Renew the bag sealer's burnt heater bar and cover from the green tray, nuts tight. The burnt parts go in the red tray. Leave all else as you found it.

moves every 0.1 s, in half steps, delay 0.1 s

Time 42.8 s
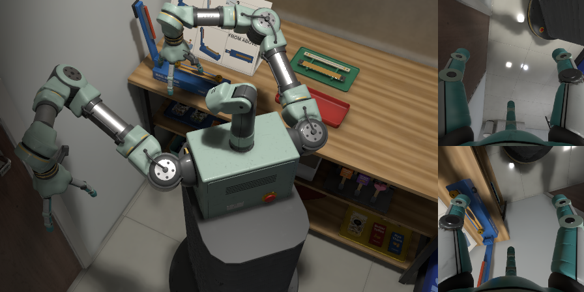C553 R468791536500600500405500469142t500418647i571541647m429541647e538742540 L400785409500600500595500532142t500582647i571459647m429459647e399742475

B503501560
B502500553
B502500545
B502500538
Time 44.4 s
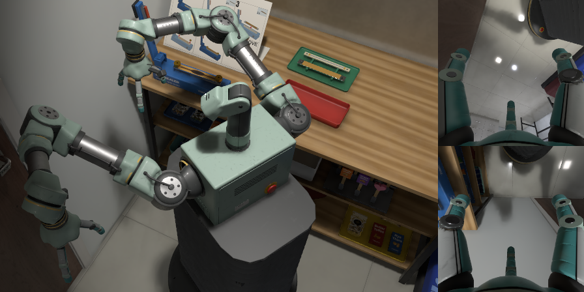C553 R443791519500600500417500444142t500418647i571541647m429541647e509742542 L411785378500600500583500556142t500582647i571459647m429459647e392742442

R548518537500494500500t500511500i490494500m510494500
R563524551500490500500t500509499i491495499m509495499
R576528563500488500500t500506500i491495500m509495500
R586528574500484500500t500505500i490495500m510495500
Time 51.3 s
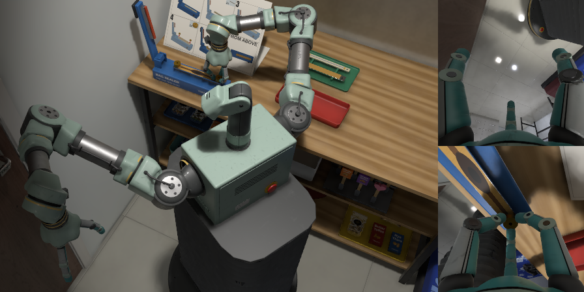C553 R507828572500600501600500510021t500482646i516508646m483509646e577758565 L411785378500600500583500556142t500582647i571459647m429459647e392742442

R503496495498368499500e493482496
R505496496498368499500
R505496496500368500500
R505496496500368500500
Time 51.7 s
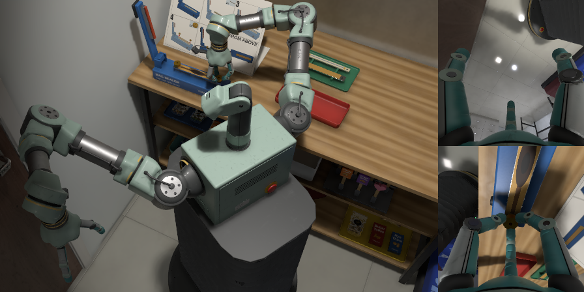C553 R507828572500600500561500579021t500482646i516508646m483509646e576755564 L411785378500600500583500556142t500582647i571459647m429459647e392743442

R507496497500368500500
R507496497500368500500
R507496497500368500500
R506496499501376498500
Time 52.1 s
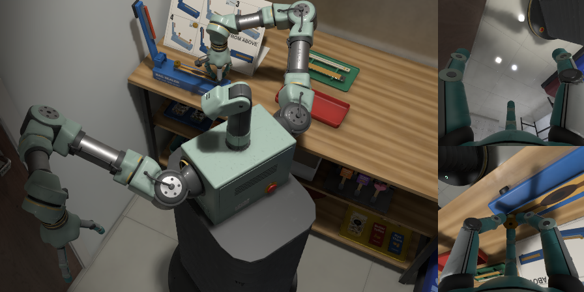C553 R507828572499600500484500599021t500482646i515509646m483509646e576753564 L411785378500600500583500556142t500582647i571459647m429459647e392742442

R506496499501414498500
R506496499500456500500
hold
hold
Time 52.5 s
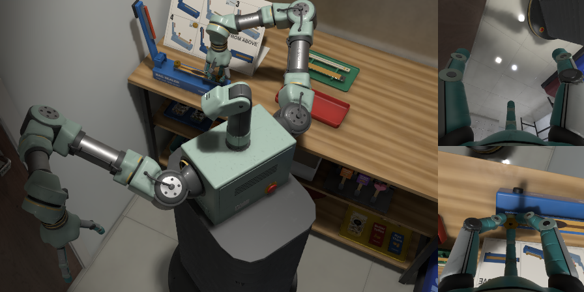C553 R507828571500600500432500573021t500482646i515509646m483510646e575752563 L411785378500600500583500556142t500582647i571459647m429459647e392743442

hold
R504496500500504500500t500508496i490495495m510493495
R504496500500506500500t500500499i499500500m501500500
Rt500498500i501501500m499501500
R504496500501512498500t500497500i502501500m498501500
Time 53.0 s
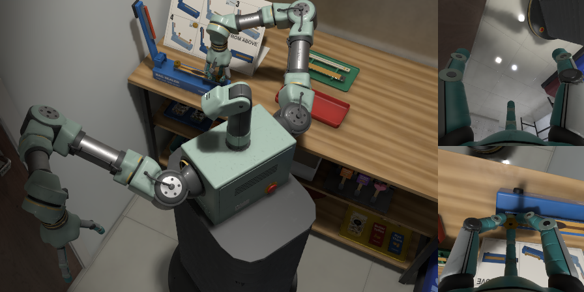C553 R507828571499600500432500573022t500482646i516510646m482510646e575752563 L411785378500600500583500556142t500582647i571459647m429459647e392743442

R504498500500548500500t500497500i502501499m497501499
R503498499500590500500t500494500i504503499m495502500
R503498499500620500500i505503499m496502500e499504502
R503498499500630500500i504503500
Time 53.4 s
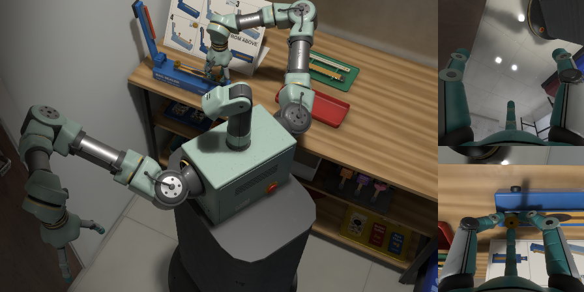C553 R507828572499600500452500588030t500478646i520511646m479512646e576753563 L411785378500600500583500556142t500582647i571459647m429459647e392743442

R503498499500632500500t500498501i502501501
R501498498500632500500
R501498498500632500500
R501498498500632500500
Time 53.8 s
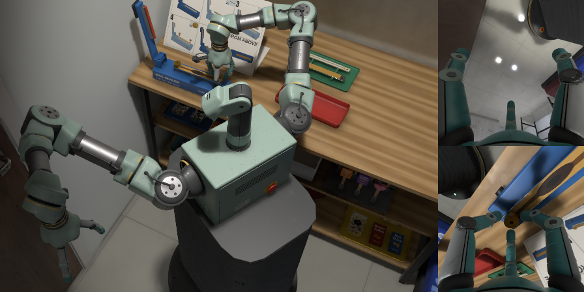C553 R507828572500600500530500595038t500473647i523514647m477513646e576754564 L411785378500600500583500556142t500582647i571459647m429459647e392743442

R504498498500632500500
R503498499502632501500
R503498499500632500500
R501498498500632500500e498510503
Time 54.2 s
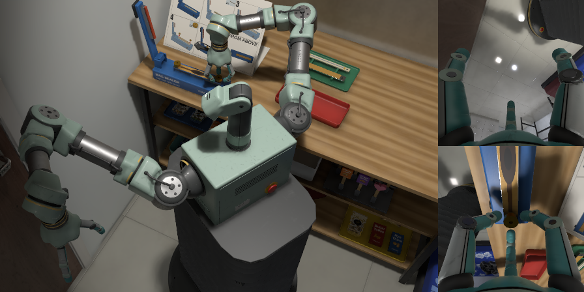C553 R507828572500600500590500543038t500473647i523514647m477513646e576756564 L411785378500600500583500556142t500582647i571459647m429459647e392743442

R501498498500632500500
R501496498502632501500
R501498498500632500500
R503498499500632500500
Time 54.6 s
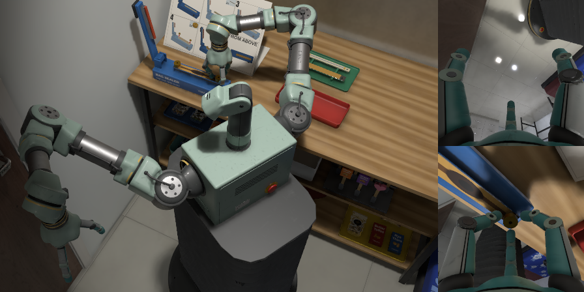C553 R507828572500600500593500464038t500473647i523514647m477513646e577758565 L411785378500600500583500556142t500582647i571459647m429459647e392743442

R503498499500634500500
R503498499500634500500
R501498498500632500500
R501498498500632500500e498514503
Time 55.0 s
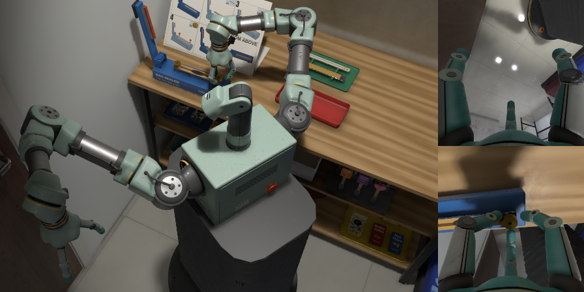C553 R507828572500600500537500407038t500473647i523514647m477513646e577761566 L411785378500600500583500556142t500582647i571459647m429459647e392743442

R501498498500632500500
R503498499500632500500
R503498499500632500500
R503498499500632500500
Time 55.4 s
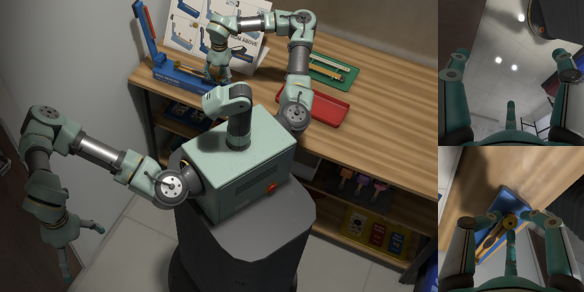C553 R507828571500600500458500409038t500473647i523514647m477513646e577764566 L411785378500600500583500556142t500582647i571459647m429459647e392743442

R501498498500632500500
R501498498500624500500
R501498498500586500500
R501496498500544500500
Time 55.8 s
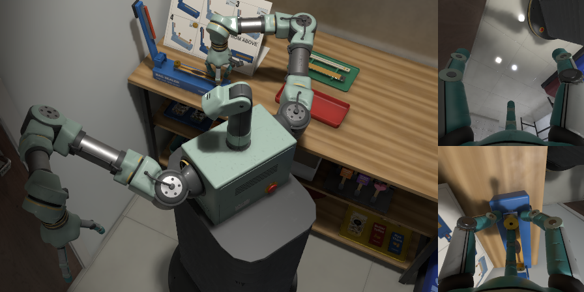C553 R507828572500600500406500467038t500473647i523514647m477513646e577768567 L411785378500600500583500556142t500582647i571459647m429459647e392743442

hold
hold
hold
R503500499500498500500t500506500i496497500m504498500
R503500499500496500500
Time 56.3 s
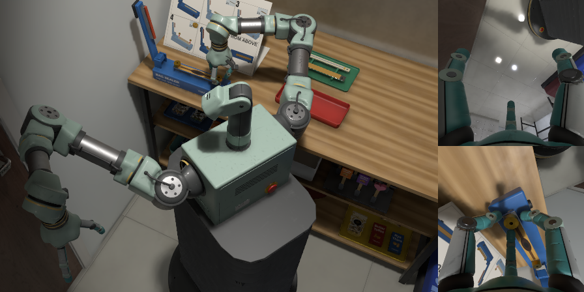C553 R507828571500600500401500486038t500473647i523514647m477513646e577769567 L411785378500600500583500556142t500582647i571459647m429459647e392743442

Rt500506500i495497500
Rt500506500i495497500m504498501
R501498498t500506500i495497500
R501498498502492501500t500501500i495497500m504497500
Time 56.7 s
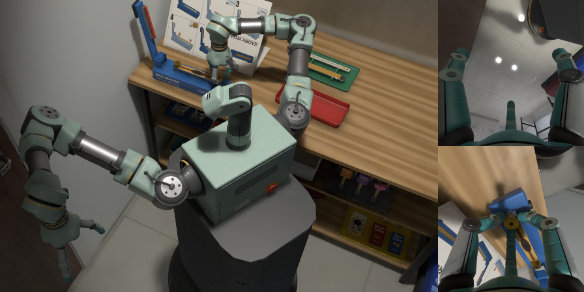C553 R507828572500600499401500484026t500480647i518510647m481511647e577769567 L411785378500600500583500556142t500582647i571459647m429459647e392743442

R501498498502454501500t500504498i496498498m505497498e494486499
R501498498500410500500t500511495i488493494m512493494
R501498498500380500500t500517492i482489489m520490489
R501498498500370500500i483489490m519491490
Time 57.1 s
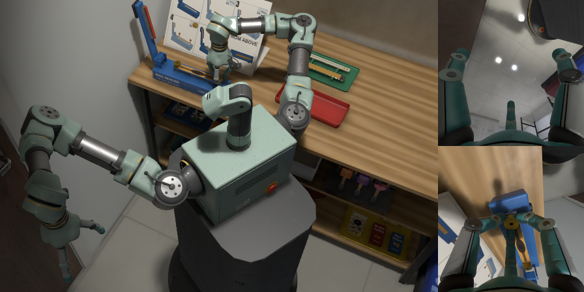C553 R507828572500600500408500462022t500482647i516510647m482509647e577767567 L411785378500600500583500556142t500582647i571459647m429459647e392743442

R501496498500368500500t500517492i482489489m520490489
R500496496500366500500t500517491i481488488m521490488
R500496496500368500500
R500496496500368500500i482488488
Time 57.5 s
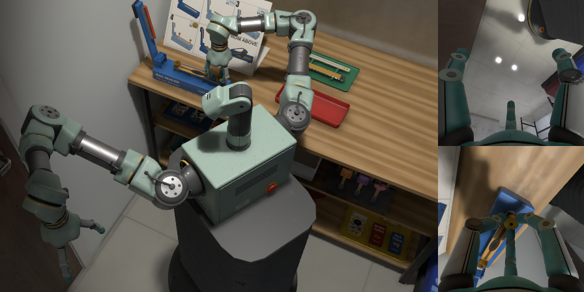C553 R507828572500600500464500407021t500482647i515509646m482509647e577764566 L411785378500600500583500556142t500582647i571459647m429459647e392743442

R501496494500368500500
R501496494500366500500
R503496495500366500500
R503496495498366499500e495480497
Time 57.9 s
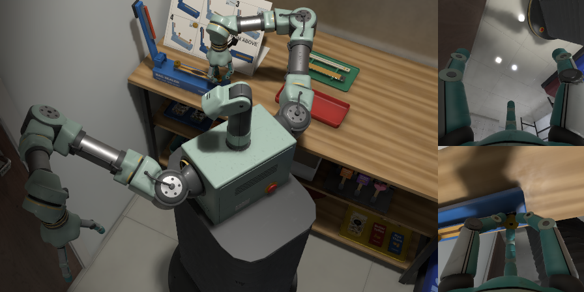C553 R507828572500600501543501410021t500482647i515508646m483509646e577761566 L411785378500600500583500556142t500582647i571459647m429459647e392743442

R503496495498368499500
R503496495498368499500
R505496496500368500500
R505496496500368500500
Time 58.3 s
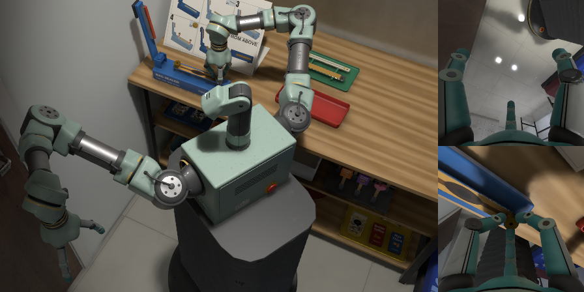C553 R507828572500600500595500470021t500482647i516508646m483508646e576758565 L411785378500600500583500556142t500582647i571459647m429459647e392742442

R505496496500368500500
R505496496498368499500
R507496497498368499500
R507496497500368500500
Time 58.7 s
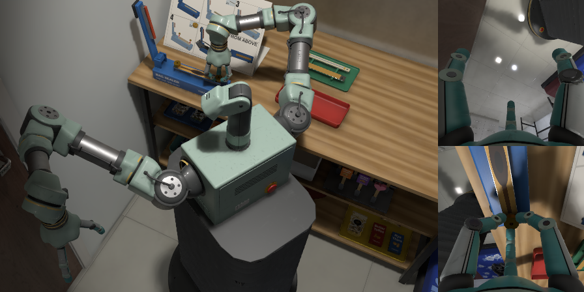C553 R507828572500600500587500549021t500482647i516508646m483509646e576756564 L411785378500600500583500556142t500582647i571459647m429459647e392742442

R506496499500368500500
R506496499500368500500i480488488m519491489e493484496
R506496499500368500500
R504496500500368500500
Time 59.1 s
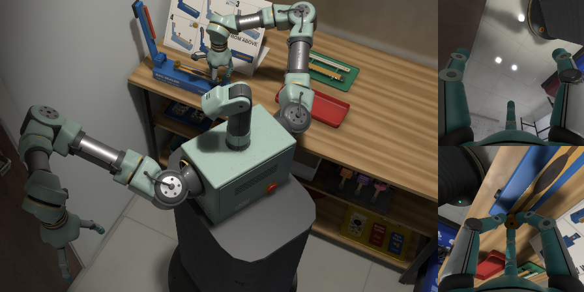C553 R507828571500600500524500597021t500482647i517508646m484509646e576754564 L411785378500600500583500556142t500582647i571459647m429459647e392743442

R504496500500366500500
R503496499500374500500
R503496499500412500500
hold
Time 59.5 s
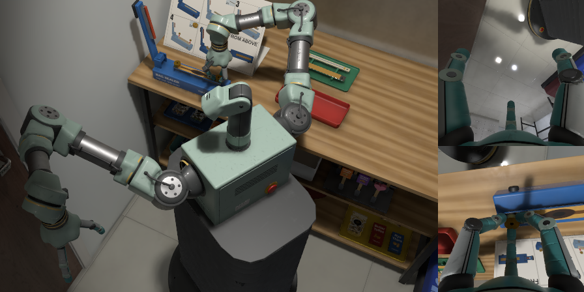C553 R507828571500600500446500584021t500483646i517508646m484510646e575752563 L411785378500600500583500556142t500582647i571459647m429459647e392743442

hold
hold
Ri479490488m518488489
Rt500513494i484492491m514491492
Rt500504499i494497498m505497498
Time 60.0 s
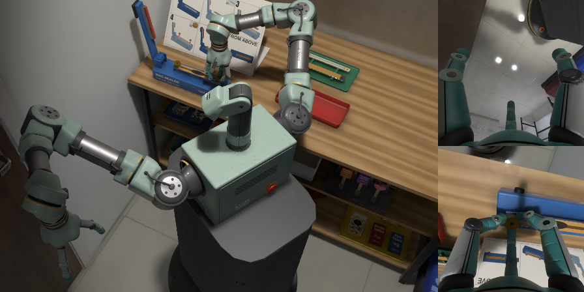C553 R507828571500600500432500573021t500482647i517508646m484511646e575752563 L411785378500600500583500556142t500582647i571459647m429459647e392743442

R503496499500502500500t500499500i501500500m500501500
Rt500498500i502501500m498501500
R503496499500510500500t500497500i502501500m497501500
R501498498500546500500t500496499i503502499m497502499
R501498498500590500500t500493500i505504500m495502500
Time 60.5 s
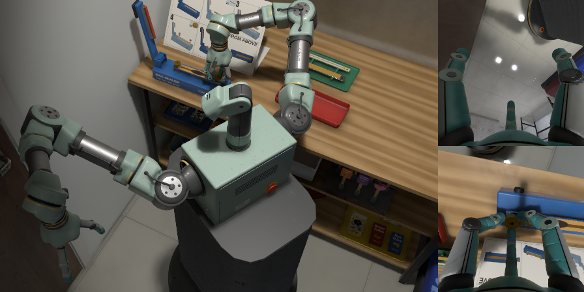C553 R507828571500600500434500576027t500479647i520509647m481512647e575752563 L411785378500600500583500556142t500582647i571459647m429459647e392743442

R501498498500622500500i504504500
R503498499500630500500i502503500
R503498499500632500500e499504502
R503498499500632500500
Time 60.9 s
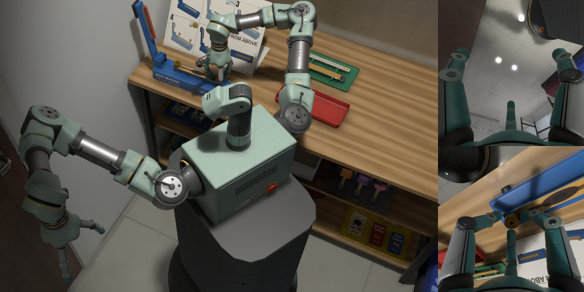C553 R507828571500600499500501600037t500473647i523513647m477514647e576753564 L411785378500600500583500556142t500582647i571459647m429459647e392743442

R501498498500632500500
R501498498500632500500
R501498498500632500500
R504498498500632500500
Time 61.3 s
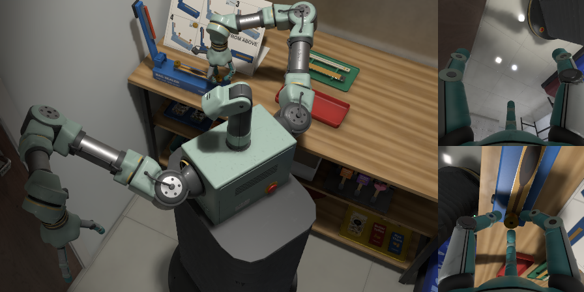C553 R507828571500600499573501569038t500473647i523513646m477514647e576754564 L411785378500600500583500556142t500582647i571459647m429459647e392743442

R503498499500632500500
R503498499501632498500
R501498498500632500500
R501498498500632500500
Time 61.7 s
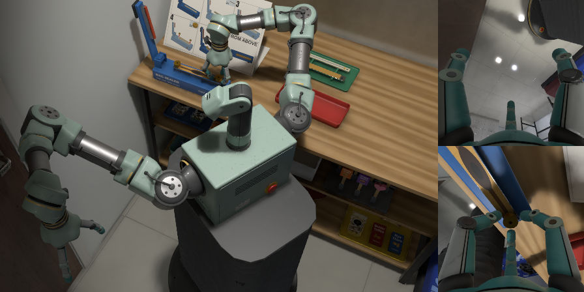C553 R507828572500600500600500494038t500473647i523513646m477514647e577757565 L411785378500600500583500556142t500582647i571459647m429459647e392743442

R501498498500634500500
R501498498500632500500
R503496499501632498500
R503498499500632500500e496508502
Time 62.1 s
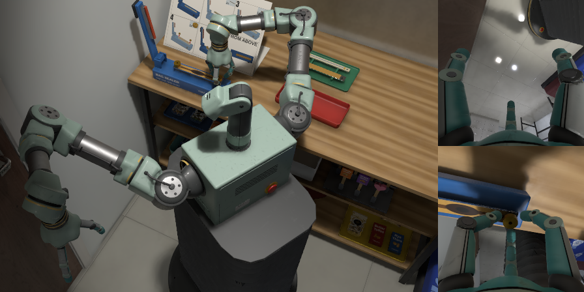C553 R507828571500600500564500423038t500473647i523513646m477514647e577760565 L411785378500600500583500556142t500582647i571459647m429459647e392743442

R503498499500632500500
R501498498500632500500
R501498498500632500500
R501498498500634500500
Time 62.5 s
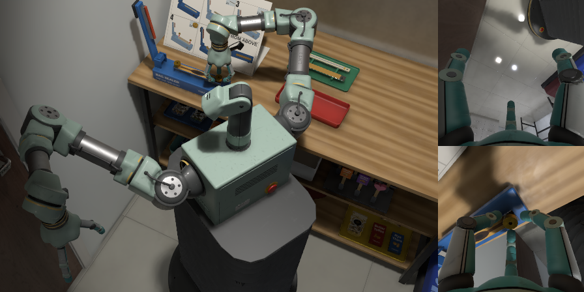C553 R507828571500600500488500401038t500473647i523513646m477514647e577762566 L411785378500600500583500556142t500582647i571459647m429459647e392743442

R501498498500632500500
R502498497500632500500
R503498499500632500500
R503498499500626500500
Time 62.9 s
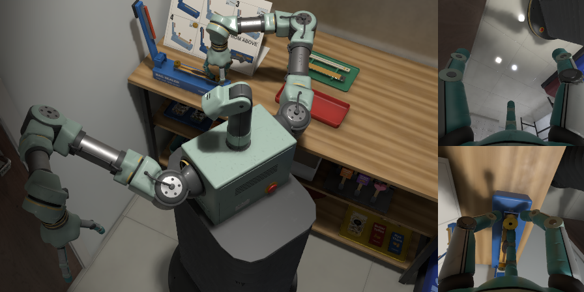C553 R507828571500600500420500441038t500473647i523513646m477514647e577765566 L411785378500600500583500556142t500582647i571459647m429459647e392743442

R503498499500588500500
R501498498
hold
hold
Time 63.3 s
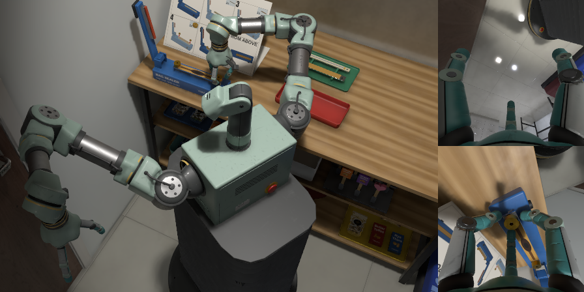C553 R507828572500600500401500486038t500473647i523513646m477514647e578768567 L411785378500600500583500556142t500582647i571459647m429459647e392743442

R501498498500500500500
hold
Rt500505500i497498500m503498500
R503498499500498500500t500506500i496498500m504497500
R503498499500496500500t500506500m504497500
Rt500506500i496498500m504497500
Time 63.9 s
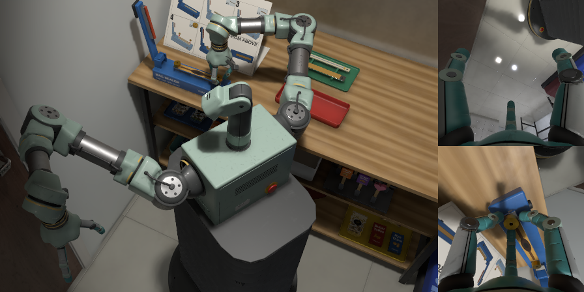C553 R507828571500600500401500485029t500479647i520512646m480511647e577768567 L411785378500600500583500556142t500582647i571459647m429459647e392743442

R501496498t500506500i496498500m504497500
Rt500506500i496498500m501500500
R501498498500492500500t500500499i496498500m500500499
R501498498500454500500t500505498i497498499m505497498
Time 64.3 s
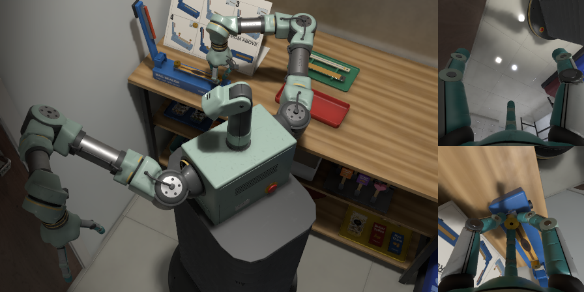C553 R507828572500600500401500484024t500482648i517510647m481511647e577768567 L411785378500600500583500556142t500582647i571459647m429459647e392743442

R501498498500410500500t500511495i490494495m513492494
R501496498500380500500t500515494i487491492m518491492
R501496498500370500500i487491492
R502496497499368502500t500514493i485490491m519491491e498476496
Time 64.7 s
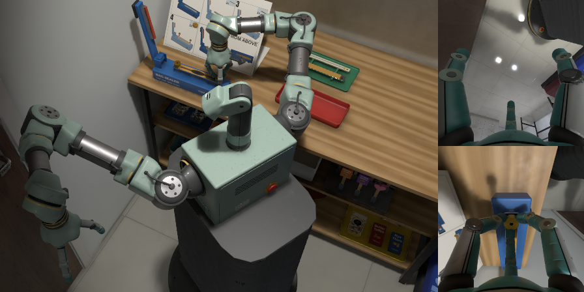C553 R507828572501600500423501436021t500483647i516510646m482509647e577766567 L411785378500600500583500556142t500582647i571459647m429459647e392743442

R502496497499368502500t500516492i483489490m520491489
R500496496500368500500t500518491i482488489m522490488
R501496494500368500500
R503496495500368500500
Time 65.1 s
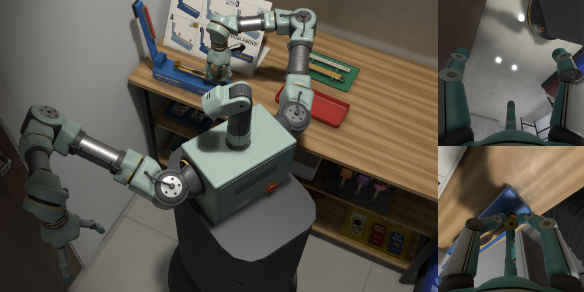C553 R507828572500600500494500400021t500483647i516510646m482509646e577763566 L411785378500600500583500556142t500582647i571459647m429459647e392743442

R503496495500368500500
R503496495500368500500
R503496495500366500500
R505496496498366499500
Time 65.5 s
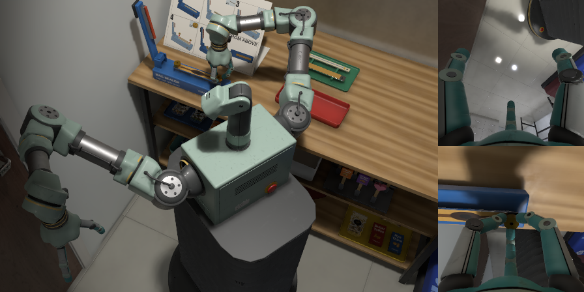C553 R507828572500600500575501434021t500483647i516509646m483509646e577759565 L411785378500600500583500556142t500582647i571459647m429459647e392742442

R505496496498368499500
R505496496498368499500
R505496496500368500500
R507496497500368500500e496480495
